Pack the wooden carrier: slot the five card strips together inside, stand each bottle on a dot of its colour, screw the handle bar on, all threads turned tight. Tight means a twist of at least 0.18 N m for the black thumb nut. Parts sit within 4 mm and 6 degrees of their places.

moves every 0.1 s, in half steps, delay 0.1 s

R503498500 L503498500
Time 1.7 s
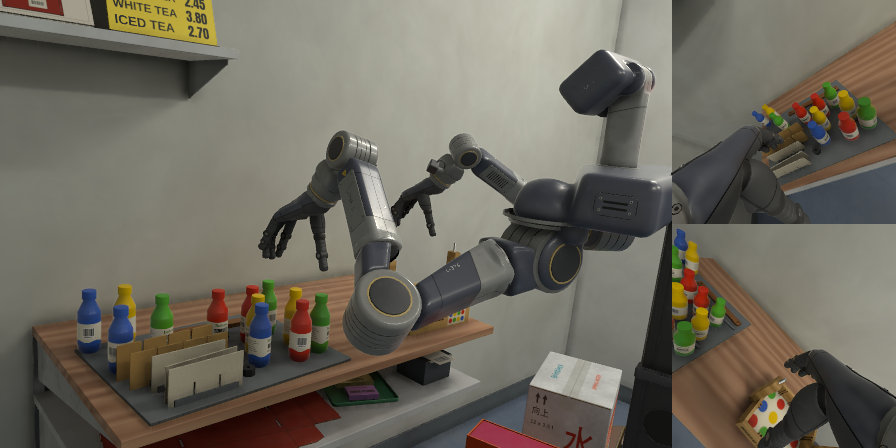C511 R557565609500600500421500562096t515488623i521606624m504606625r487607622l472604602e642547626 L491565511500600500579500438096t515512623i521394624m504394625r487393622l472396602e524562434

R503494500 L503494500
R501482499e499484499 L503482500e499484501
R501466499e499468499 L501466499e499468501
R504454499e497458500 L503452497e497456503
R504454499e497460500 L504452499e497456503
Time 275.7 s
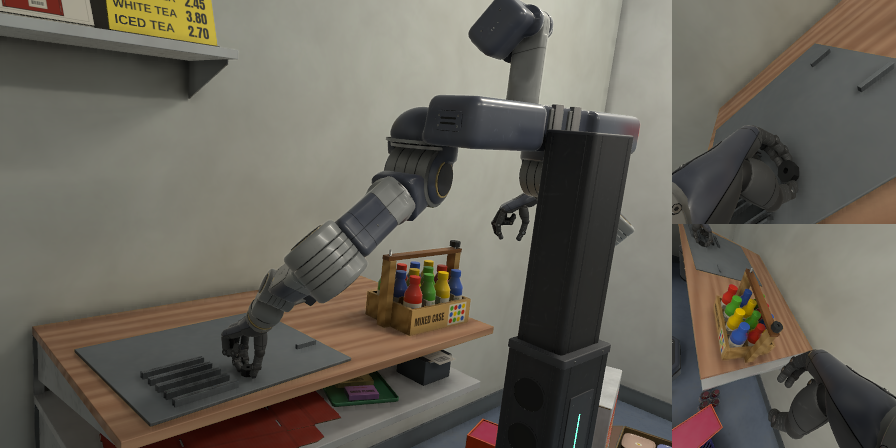C511 R642577676500600500402500518038t515521624i524573625m507573625r491540566l479539560e681555605 L466633535500600500567500425023t515473624i524435625m506435625r490460563l479461557e503549446

R436488486501514502500 L500476497i499508498m500507498e479464499
R414488483501518502500 L501460504503502500500r500500497l500500498e477458500
R401490480500520500500 L506452531503506500500r500499497l500500498
R397492478500520500500e483510513 L512450559500510500500
R396492479500520500500e482506519 L516452581500514500500i499507498r500499497l500499498
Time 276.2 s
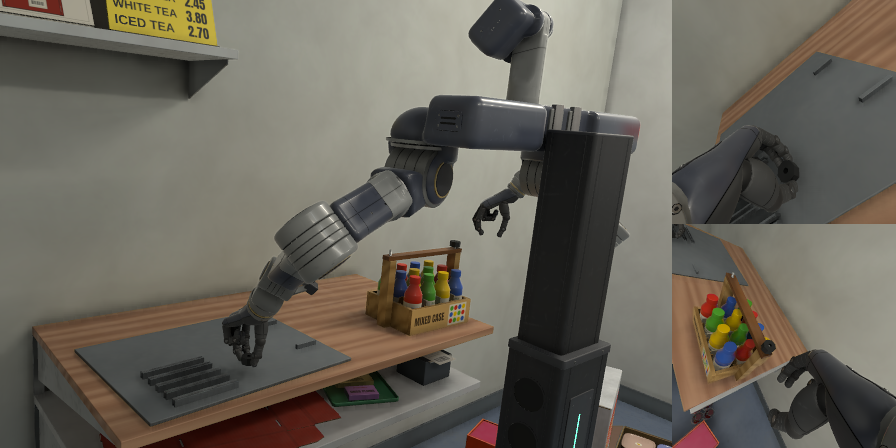C511 R621575672500600500406500533038t515521624i524573625m507573625r491540566l479539560e678559607 L467625539500600501564501424023t515474624i524435625m506436625r490459559l479460553e495541449

R401494480500520500500e478506524 L523456593500518500500
R419504484500518503500e477510520 L529456597500520500500e441506568
R445510487500514503500 L532456594500518500500r500499499l500499499
R474508492 L538454592500518500500
R494502495 L542454591501520502500
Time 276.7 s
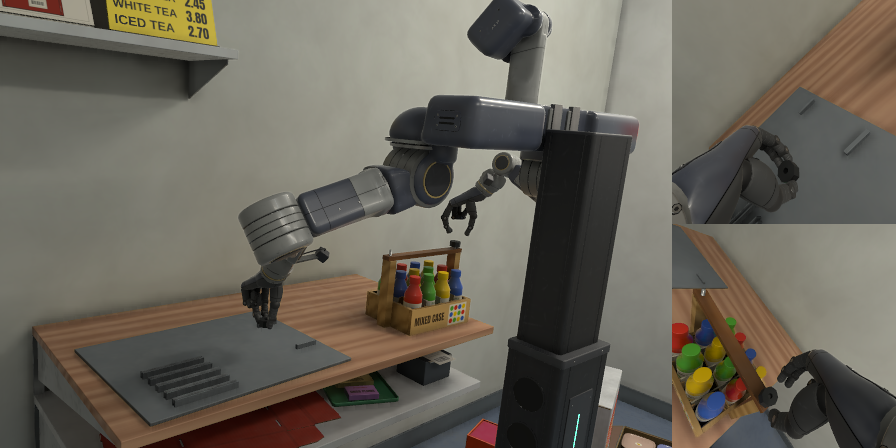C511 R599575668500600500412500547038t515521624i524573625m507573625r491540566l479539560e673561611 L474613565500600500551500414023t515474624i524435625m506436625r490458556l478459551e479542468

L545454589503520500500
L548454586502520499500e459482592
L553452583500520500500e463476594
L558452579500520500500e473482593
L563452575502520499500e482480595
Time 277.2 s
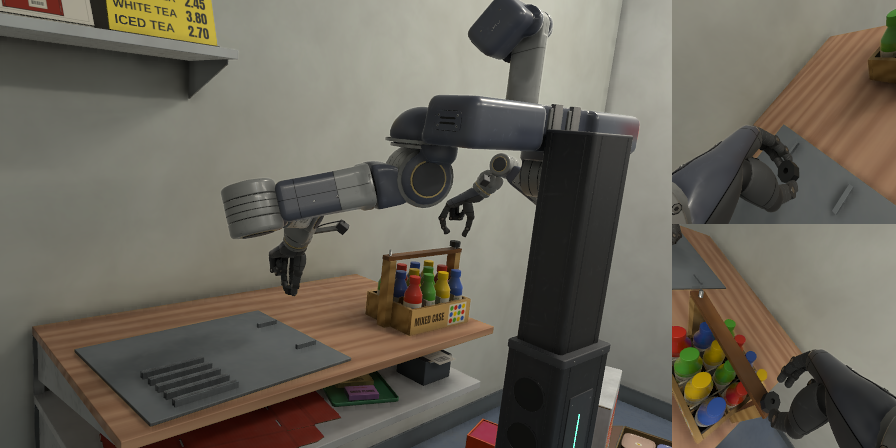C511 R599576668500600500412500547038t515521624i524573625m507573625r491540566l479539560e673561611 L487600589500600500534500406023t515474624i524435625m506436625r490458556l478458551e469537492

L566452573503520500500
L571452567501520502500
L574454564500520500500e500478593
L579454560502520499500e506474591
L581454556502518499500e514474590
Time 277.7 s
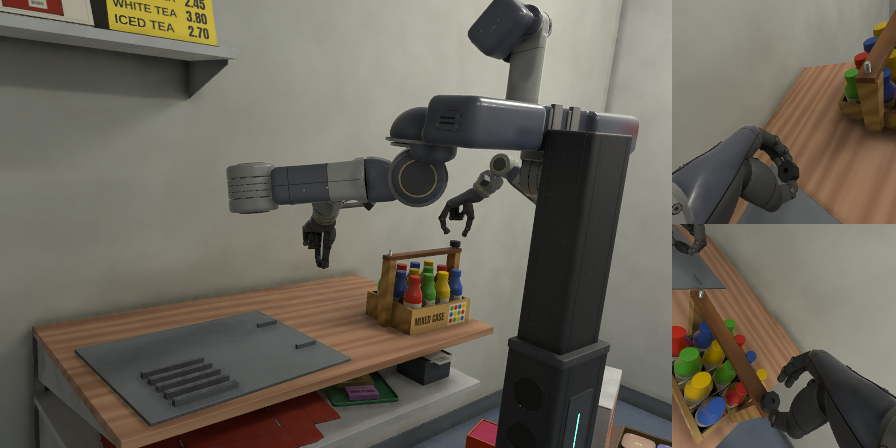C511 R599576668500600500412500547038t515521624i524573625m507573625r491540566l479539560e673561611 L506588608500600500515500401023t515474624i524435625m506436625r490458556l478458551e468531517

L584454551500518500500
L586454547500520500500
L588454543502520499500e531480580
L590456539502518499500e534472577
L591458534503518500500
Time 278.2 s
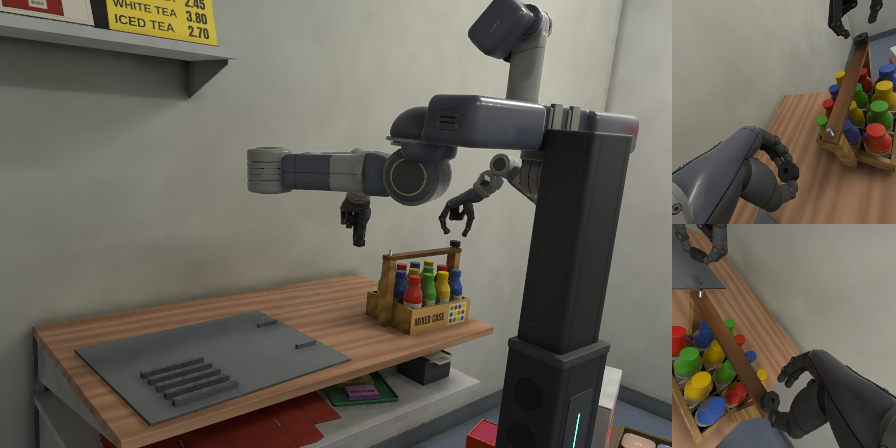C511 R599576668500600500412500547038t515521624i524573625m507573625r491540566l479539560e673561611 L530575622500600500497500400023t515474624i524435625m506436625r490458556l478458551e475524540

L587462529500516500500
L564482521500512500500
L537506509
L513512500502502499500
L500508497
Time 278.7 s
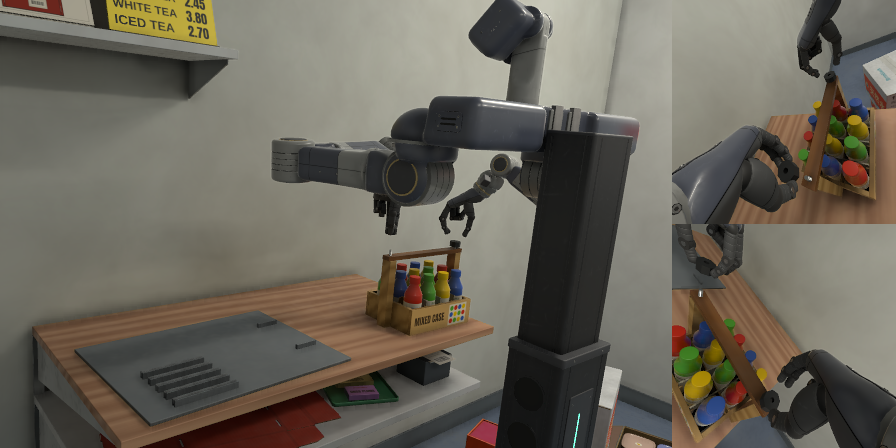C511 R600576668500600500412500547038t515521624i524573625m507573625r491540566l479539560e673561611 L547571629500600500486500401023t515474624i524435625m506436625r490458556l478458551e483523551

L498504497
hold
hold
hold
hold
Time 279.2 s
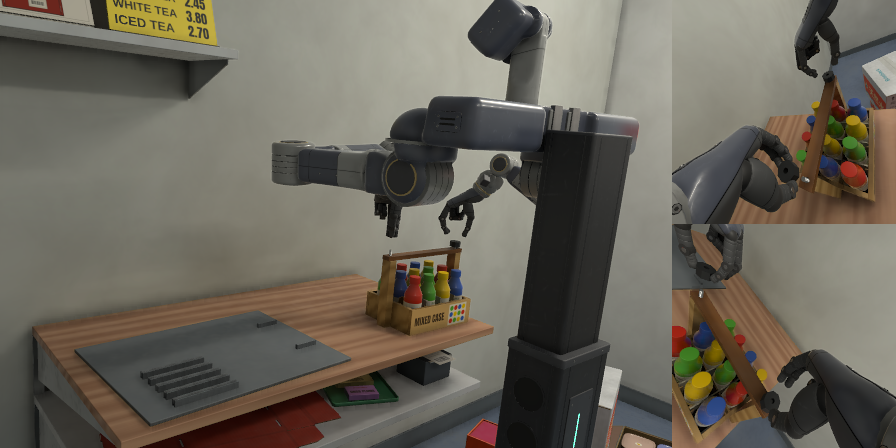C511 R600576668500600500412500547038t515521624i524573625m507573625r491540566l479539560e673561611 L547572629500600500486500401023t515474624i524435625m506436625r490458556l478458551e483524551

hold
L498500494
hold
L499498496
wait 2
L502510493
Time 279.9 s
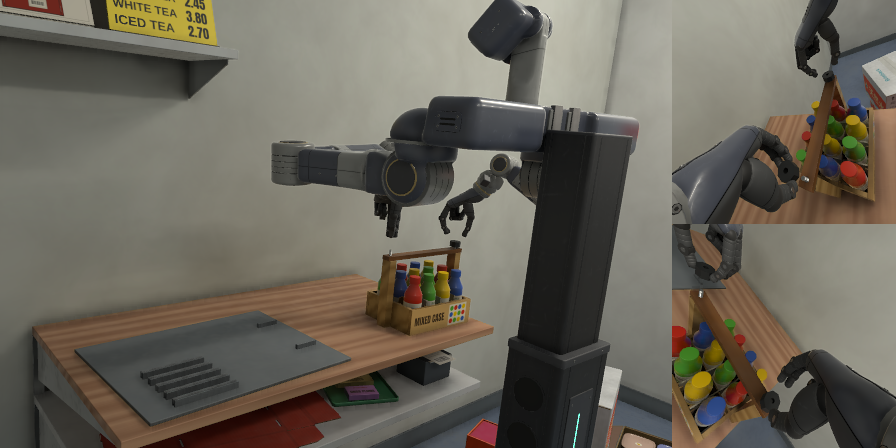C511 R599576668500600500412500547038t515521624i524573625m507573625r491540566l479539560e673561611 L547572629500600500486501401023t515474624i524435625m506436625r490458556l478458551e482524551

L503522490e499502498
L501528492e499506498
L499528496500502503500e499514498
L499524496
L500518497500500500500
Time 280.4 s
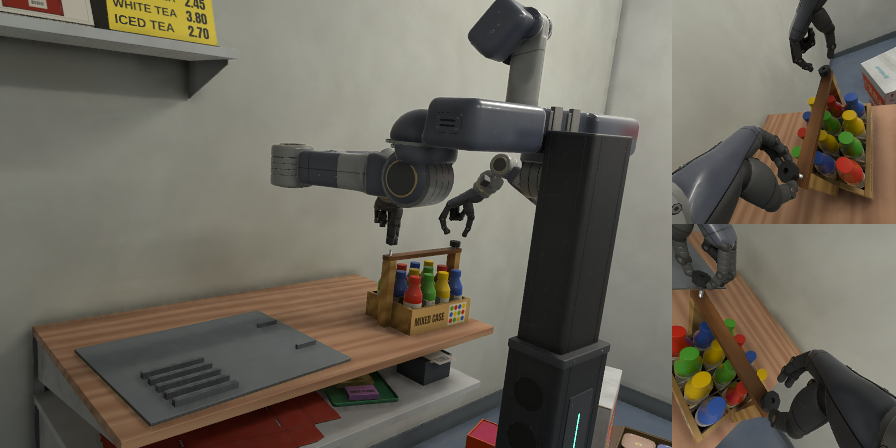C511 R599576668500600500412500547038t515521624i524573625m507573625r491540566l479539560e673561611 L547578628499600500485500401023t515474624i524435625m506436625r490458556l478458551e482526551

L500514497
L500508497
L499506496
L499506496
hold
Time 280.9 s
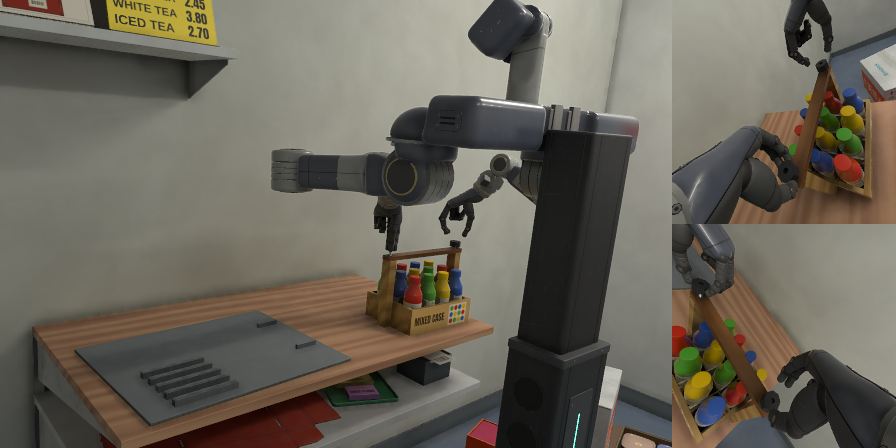C511 R600576668500600500412500547038t515521624i524573625m507573625r491540566l479539560e673561611 L547581628500600500486500401023t515473624i524435625m506436625r490458556l478458551e483528551

L499504496
hold
hold
R499506496 L501504494
R501514494 L501508494
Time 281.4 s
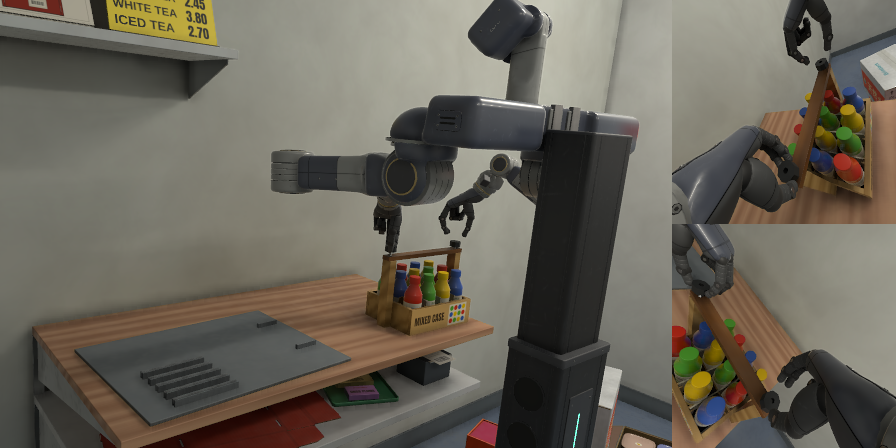C511 R599576668500600500412500547038t515521624i524573625m507573625r491540566l479539560e673561611 L547582628500600500486500401023t515473624i524435625m506436625r490458556l478458551e483529551

R501520494 L499508496
R499522496 L499506496500506500500t502487497r499499499
R499522496 L499504496500534500500
R499518496 L501502494500562500500e489494486
R500510497 L501500494500564500500e493492490
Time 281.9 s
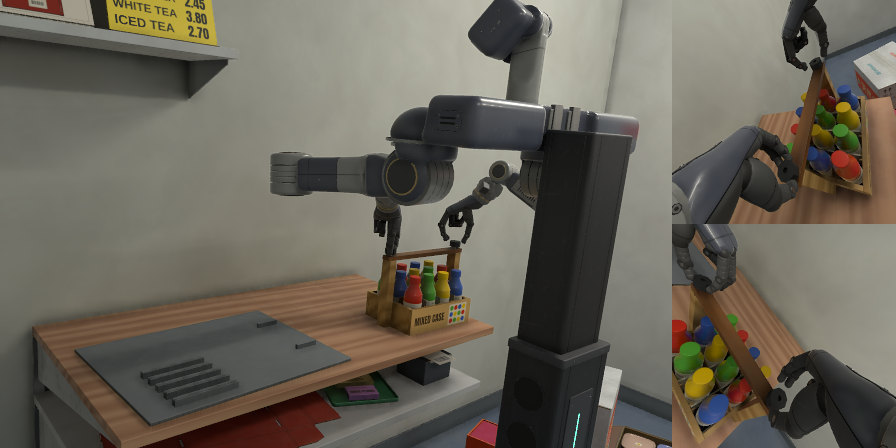C511 R599582668500600500412500547038t515521624i524573625m507573625r491540566l479539560e672565608 L547584628500600500469500405023t516473624i524435625m506435625r490457556l478458551e481529548

R500504497 L501500494500552500500
R500502497 L501500494502532499500
L501500494
hold
hold
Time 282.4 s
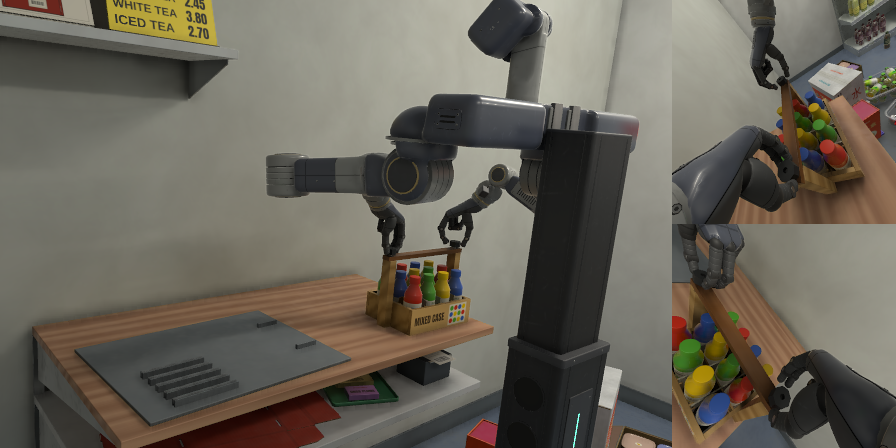C511 R599583668500600500412500547038t515521624i524573625m507573625r491540566l479539560e672565607 L547584628500600501441501419024t516473624i524434625m506435625r490457556l478458551e481531547

Lt500493499i499505499m500504499
L501502494t500499500i500501500m500501500
Lt500501500i500499500m500499500
Lt500502500i500497500m500497500
Lt500504500i500496500m500496500
Lt500505500i500494500m500494500r500501502l500501501
Lm500494500r500502504l500501504
Lm500497500l500501503
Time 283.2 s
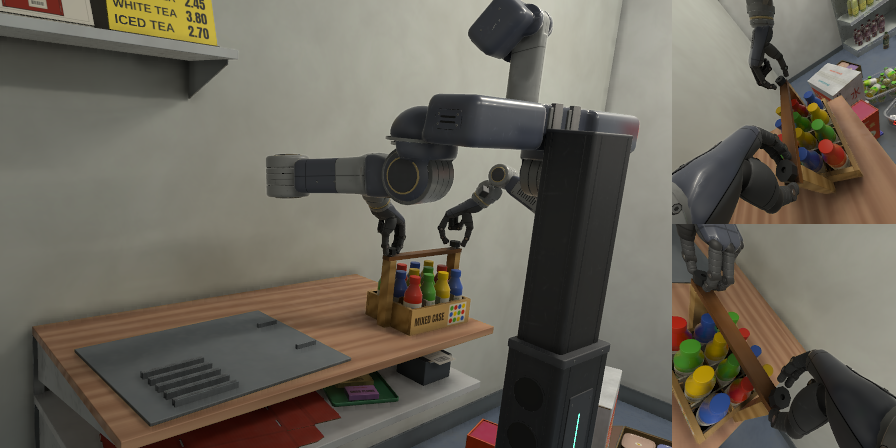C511 R599583668500600500412500547038t515521624i524573625m507573625r491540566l479539560e672565607 L547584628500600500441500419035t516478624i524428625m506429625r490458557l478459551e481531547

Lr500501506l501501505
Ll501500503
L498496501r500500504l500500503
L498494507l500500502
R492498493500498500500 L498494514t499500500r500500502e508492514
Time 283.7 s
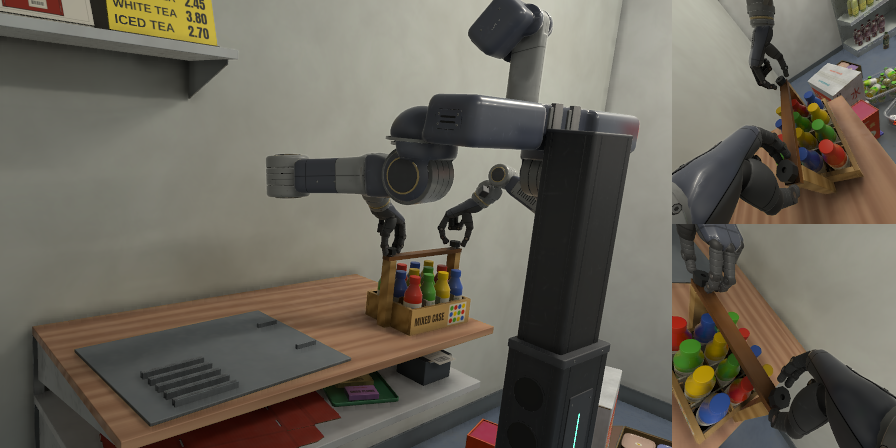C511 R599583668500600500412500547038t515521624i524573625m507573625r491540566l479539560e672565607 L547584628500600501441500419038t516480624i524427625m506427625r490459564l478460557e481531548

R476498488500496500500 L497496522
R463498488500492500500 L497498530l501500501
R460498490500490500500 L502498532500500500500t500499500
R463498501502492499500e485486527 L513498530l501501501
R465500514502492499500t499504499e483482531 L528500527t501495500
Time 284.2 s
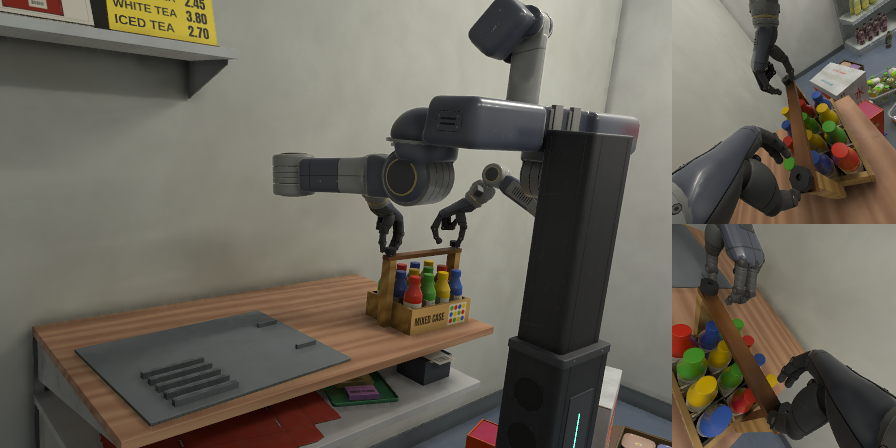C511 R592583666500600500409500542041t516518625i524573625m507573625r491540566l479539560e669564612 L547583636500600500441500419042t514483625i524427625m506427625r490459566l479460559e485530554

R477500525500490500500 L537500515
R497498532500490503500t499502500 L540500492500500500500
R516496528501492502500 L534498472t503497500
R529498515502492499500t499498500 L520498457t504499500
R534498502500490500500 L502500453t504503500
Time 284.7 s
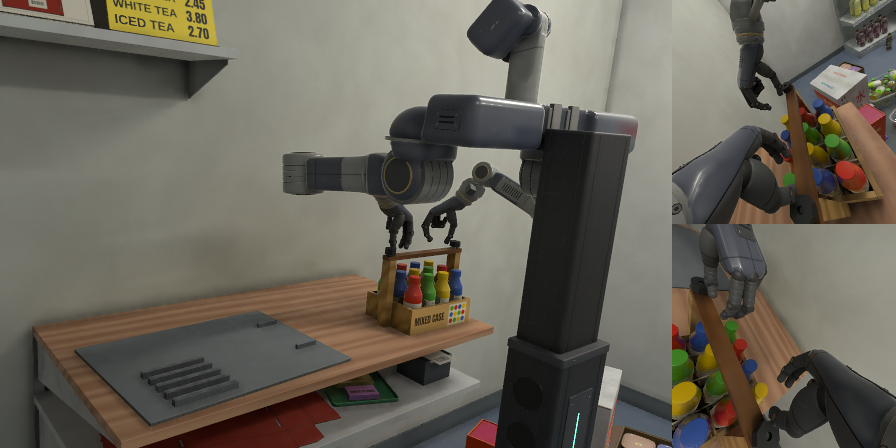C511 R590583674500600500406500534033t516525624i524573625m507573625r491540566l479539560e667561617 L555583637500600500441500419032t513474624i524427625m506427625r490459566l479461560e487530556

R536500490500492500500t498493501 L486502458t504506501e475494474
R531500478500492500500t500489502 L473502468t501509501
R523500465500490500500t502488502e517504479 L463500481t498511501
R510500457500490500500t505489502 L458500497t496511501
R492500456500492500500t507494501 L461500515t493509501
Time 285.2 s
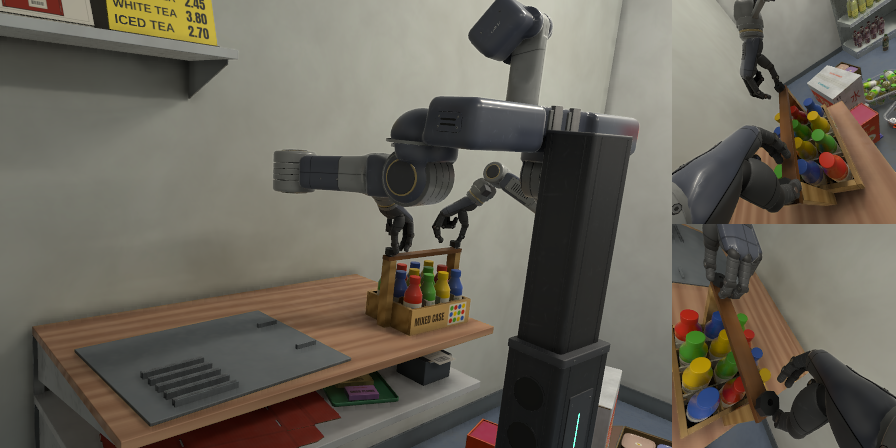C511 R597583672500600500404500527038t510520624i524573625m507573625r491540566l479539560e670562614 L552583630500600500441500419035t522476624i524427625m506427625r490459566l479461560e483529551

R476500465499492498500t506498500 L472502529t491504500
R470500480499492498500t501503499 L490502536t492499500
R465500494500490500500t499505499 L510500533t497496500
R464498505500490500500t498505500 L528498527t501495500
R472496516500492500500t498504500 L536498510
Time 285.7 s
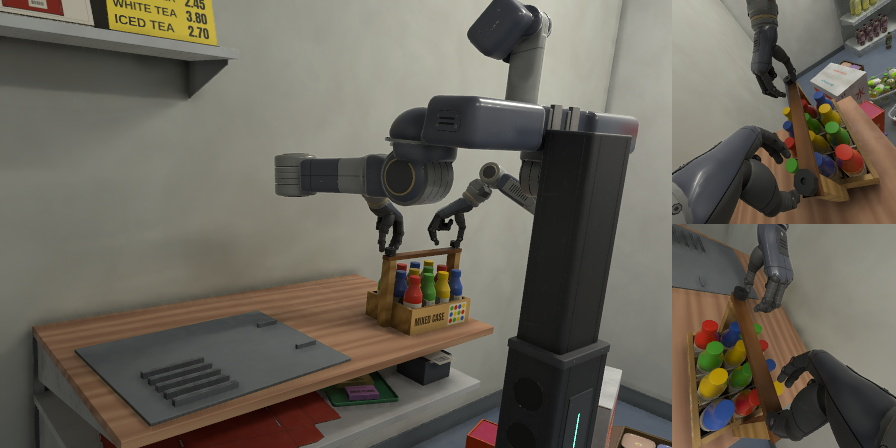C511 R590584665500600500402500517041t517517624i524573625m507573625r491540566l479539560e667562616 L548584638500600500441500419042t512483625i524427625m506427625r490459566l479461560e487530555

R489496529501492502500t497504500 L537498489t503496500e513494513
R506498531501492502500 L531500471t504497500e501492502
R524500525500492500500 L518500458t506500500e490496490
R533500510500490500500t498498500 L503502455t506504500e479496479
R536498498502490499500 L486502458t505508501
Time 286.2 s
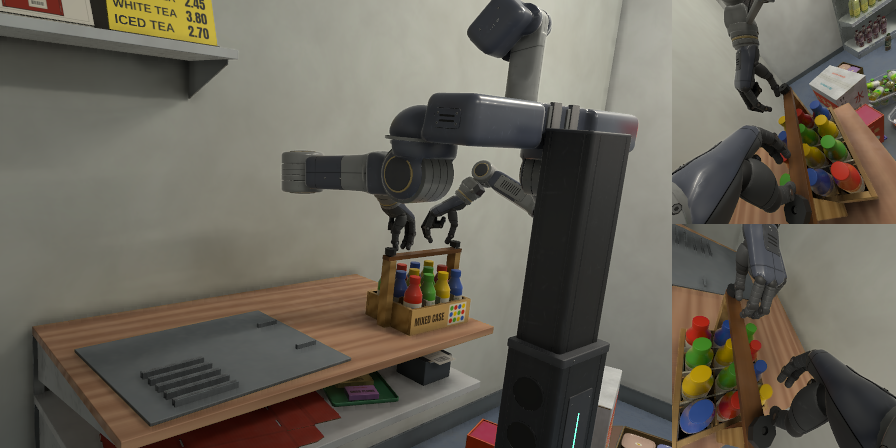C511 R589583672500600500401500511032t515526624i524573625m507573625r491540566l479539560e665559620 L556583635500600500441500420031t513472623i524427625m506427625r490459566l479461560e487529556

R535498486502490499500t500491501 L473502468t502510501
R528500474500492500500t503490501 L461502482t498511501
R516500462500492500500t505491501 L459500496t496510501
R502500456500492500500t507494501e511506484 L463500514t493507501
R486498458500490500500t508499501 L473500528t493503501
